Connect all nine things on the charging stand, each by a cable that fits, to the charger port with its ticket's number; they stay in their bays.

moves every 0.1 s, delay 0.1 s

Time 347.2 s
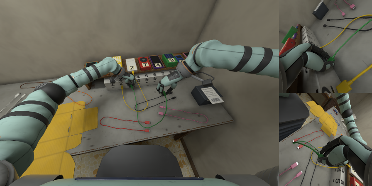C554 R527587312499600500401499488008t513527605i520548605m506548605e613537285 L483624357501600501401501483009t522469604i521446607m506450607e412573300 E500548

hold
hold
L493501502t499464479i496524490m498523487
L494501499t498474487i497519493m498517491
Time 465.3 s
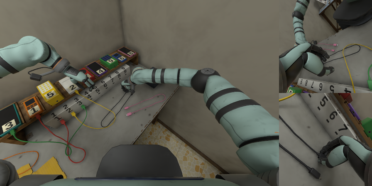C554 R476631348500600500412500548011t513526604i520550606m506551605e560563308 L435589319500600500401500511026t512480604i520441605m505441605e373541264 E500548

R502480498 L518503507500504500500
R509471498 L529505513500506500500
R522467496e524476501 L537507517501508500500
R533467494e535475498 L542508519501509500500
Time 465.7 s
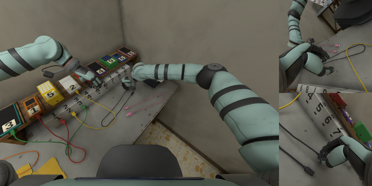C554 R479622348500600500412500548011t513526604i520550606m506551605e563559308 L444591324500600499402500518026t512480604i520441605m505441605e377545272 E500548

R540471492e538479495 L544509519501510500500
R542475492 L544509519501509500500
R542476492 L542509519501509500500
R542476492 L542510519501509500500
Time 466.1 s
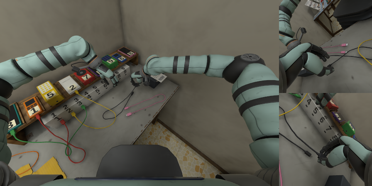C554 R498609345500600501412499548011t513526604i520550606m506551605e584547305 L465597334500600499406500534026t512480604i520441605m505441605e395553292 E500548

R542476492 L542512519501509500500
R543476492 L539518518501509500500e545510522
R543476492 L534525515502508500500
R538478493 L527528512502506500500
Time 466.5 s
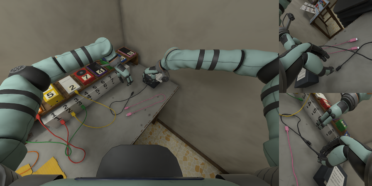C554 R514600342500600501412499548011t513526604i520550606m506551605e596542298 L480604342500600499411500545026t512480604i520441605m505441605e410556301 E500548

R531481494 L519526508501504500500
R519487495 L511518504
R507494497 L503507501
R501498499 L499501500
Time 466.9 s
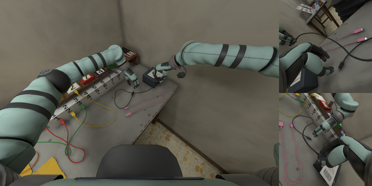C554 R525593340500600500412500548011t513526604i520550606m506551605e607537290 L487614346499600499413500550026t512480604i520441605m505441605e422563304 E500548

hold
hold
hold
hold
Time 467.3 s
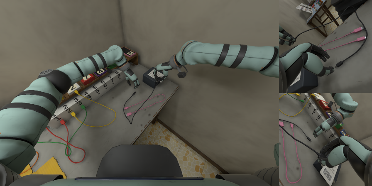C554 R526593340500600500412500548011t513526604i520550606m506551605e607537290 L487614346500600500413500550026t512480604i520441605m505441605e423563304 E500548

R498498498 L498498498
hold
hold
hold
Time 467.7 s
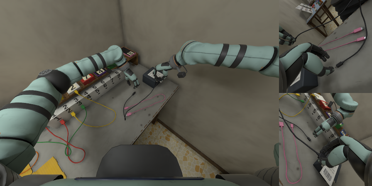C554 R525593340500600500412500548011t513526604i520550606m506551605e607537291 L487614346500600500413500550026t512480604i520441605m505441605e422563304 E500548

hold
hold
hold
L500506497500503500500
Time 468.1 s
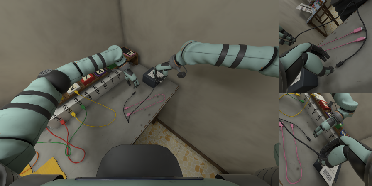C554 R525593340500600500412500548011t513526604i520550606m506551605e607537291 L487614346500600500413500550026t512480604i520441605m505441605e422563304 E500548

L501513495500505500500
L502518494500505500500
L502521493500506500500
L502520494501506500500
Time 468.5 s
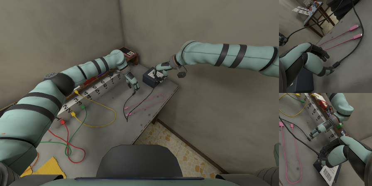C554 R525593340500600500412500548011t513526604i520550606m506551605e607537291 L488621344499600500417500556026t512480604i520441605m505441605e424566304 E500548

L501517495501504500500
L501513496500502500500
L500510497
L499507499
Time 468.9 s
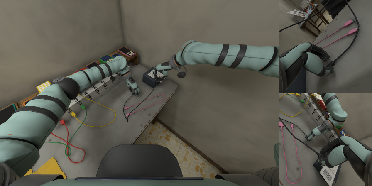C554 R525593340500600500412500548011t513526604i520550606m506551605e607537291 L488629342500600500420500560026t512480604i520441605m505441605e427571303 E500548

L500505499
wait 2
L499499499
Li501500500
Lt500498500i501502500m500502500
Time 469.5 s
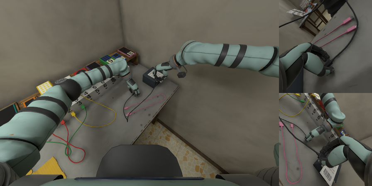C554 R525593340500600500412500548011t513526604i520550606m506551605e607537291 L488631343500600500420500560026t512480604i520441605m505441605e428572303 E500548

Lt500496500i500504500m500504500
Li500504500m500504500
Lt500497500i500505500m500504500
Rt503520492i498488495m499492497 Lt500497500i500505500m500504500
Li500505500m500504500
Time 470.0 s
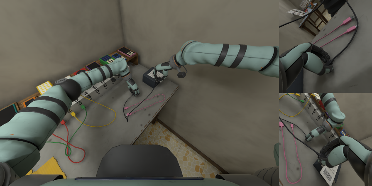C554 R525593340500600500412500548011t513526604i520550606m506551605e607537291 L488631343500600500420500560017t513476604i520445605m505446605e428572303 E500548

Lt500497500i500505500m500505500
Lt500497500i500505500m500505500
Lt500497500i500506500m500505500
Lt500497501i499506500m500505500
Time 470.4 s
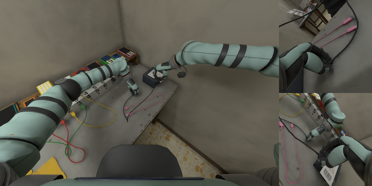C554 R525593340500600500412500548011t513526604i521550606m505551605e607537291 L488631343500600500420500560010t513473604i521450606m505451605e428572303 E500548

Lt500501500i499504500m500501500
Lt501493498i499504498m500503498
Lt502485494i498507496m500506496
Lt502480493i498509496m499508496
Lt502482493
